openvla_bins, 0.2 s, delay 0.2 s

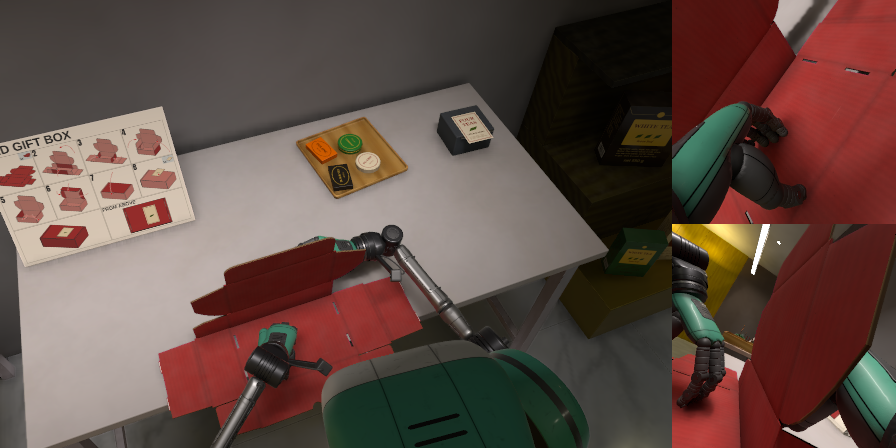R -75 124 1268, -76 62 20, -54 -43 -72, 55, tips 14 12 124, 21 82 126, 4 82 125, -12 82 122, -28 84 110. L -105 290 1244, -2 60 80, -7 80 -59, 63, tips 14 -7 124, 21 -85 125, 4 -85 124, -12 -86 122, -28 -89 109. Base. Camera 1174, 1 -62 -78

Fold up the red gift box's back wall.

124 117 133 114 128 128 145 129 128 128 128 128 128 128 128 128 128 128 128 128 128 128 128 128 128 127 128 128 165 128 128 128 128 128 128 128 128 128 128 128 128 128 128 128 128 128 128
